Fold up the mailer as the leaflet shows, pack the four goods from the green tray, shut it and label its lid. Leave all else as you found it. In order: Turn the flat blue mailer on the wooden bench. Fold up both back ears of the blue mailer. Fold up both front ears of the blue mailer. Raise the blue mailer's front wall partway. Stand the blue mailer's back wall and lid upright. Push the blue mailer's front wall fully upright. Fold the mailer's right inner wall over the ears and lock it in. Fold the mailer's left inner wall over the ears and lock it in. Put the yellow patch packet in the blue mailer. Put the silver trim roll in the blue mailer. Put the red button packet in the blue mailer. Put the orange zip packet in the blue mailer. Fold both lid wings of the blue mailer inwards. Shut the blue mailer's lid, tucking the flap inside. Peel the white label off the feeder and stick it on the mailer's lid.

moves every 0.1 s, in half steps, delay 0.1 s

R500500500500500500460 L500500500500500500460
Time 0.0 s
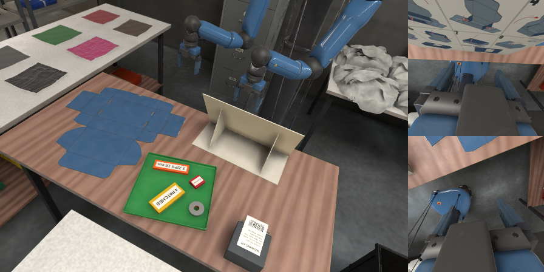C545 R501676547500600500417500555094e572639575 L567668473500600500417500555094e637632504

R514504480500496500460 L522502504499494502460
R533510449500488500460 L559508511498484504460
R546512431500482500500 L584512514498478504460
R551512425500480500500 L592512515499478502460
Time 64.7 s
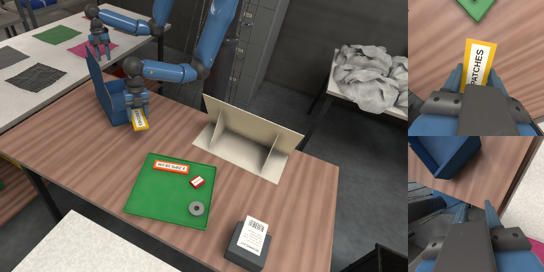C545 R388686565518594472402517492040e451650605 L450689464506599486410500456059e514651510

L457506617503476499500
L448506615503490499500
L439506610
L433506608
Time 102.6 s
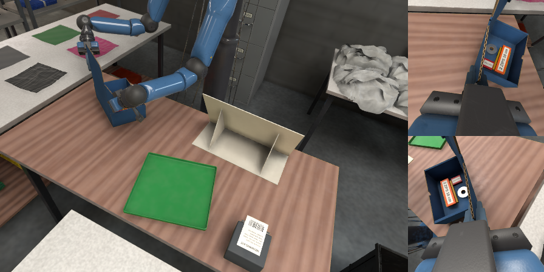C545 R385680528516567428402501479006e449645601 L425680465441567545560499580006e513645499

R518502500503552499500 L507502514499448497500
R517502497503552499500 L506502516499448497500
R517502497502552501500 L505502518498448499500
R518502495502552501500 L502502519498448499500
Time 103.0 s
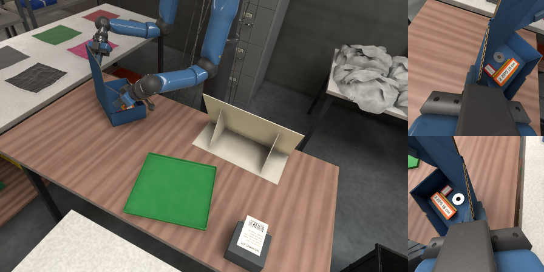C545 R388680528486567427402501519006e467649608 L427680468429568518524499597006e525649514

R517502493503552499500 L500502518500448500500
R517502493503550499500 L500502518501448498500
R516502490503550499500 L499502517499448497500
R514502489503550499500 L497504516498448499500
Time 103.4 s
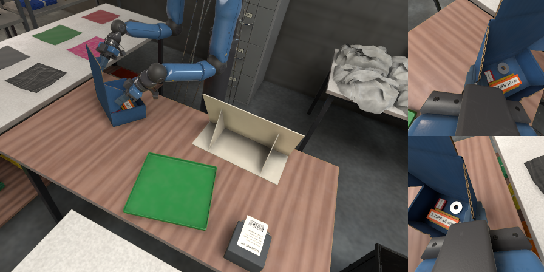C545 R392680527459568439417501556006e477650613 L427679472428568489484500599006e536650523

R513502486502550501500 L495504515500450500500
R511502485503550499500 L492504516500450500500
R511504485499546502500 L493504514499452502500
R513512495488530516500 L503512512489470519500
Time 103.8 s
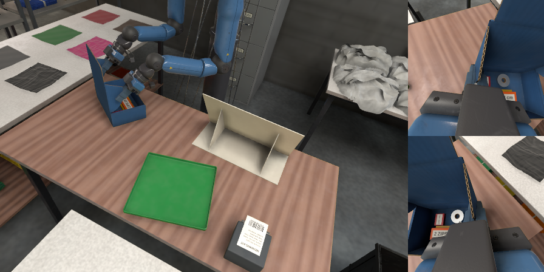C545 R395680525438567459444500583006e477650614 L426679476436567462448500586006e539650523

R518518509477510534500 L516520512478490536500
R523520517477496538500 L525522512476502537500
R518518518482492533500 L523518509476506531500
R512518512484494528500 L515518505481506526500
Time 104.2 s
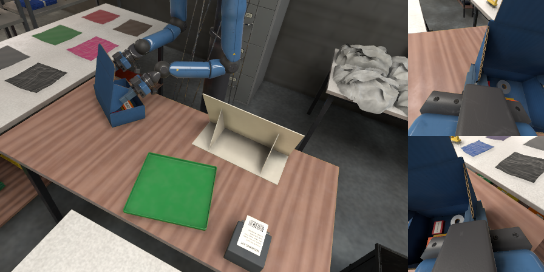C545 R399683527423540450445499584006e483649625 L430683478423541451447500585006e552648525

R505518507488496521500 L507516503484504519500
R503514504490498515500 L504512500489502515500
R503510504493498514500 L504508500490502513500
R504510506494498513500 L506510501490502511500
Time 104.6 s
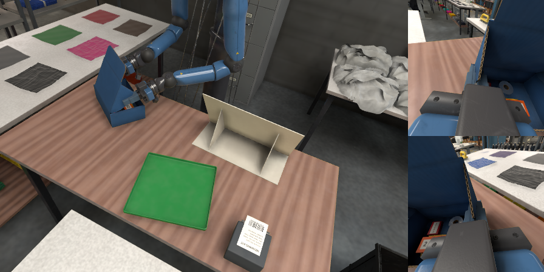C545 R400686528420525445443498582006e484648627 L431686479417525451450502586006e554647526

R505510507494498513500 L505508503490502511500
R505508504493498510500 L505508504493502510500
L501504503
hold
